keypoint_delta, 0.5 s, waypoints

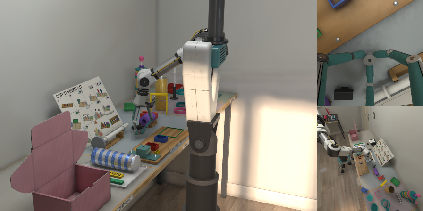R -100 830 2223, -12 99 -1, -99 -12 -10, 21, tips 0 -17 199, 12 7 199, -16 9 199. Base. Camera 869, 0 30 96, 100 0 0

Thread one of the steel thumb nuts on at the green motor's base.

R496477489490498504522503494t500508497i488494496m512494496 B500500500
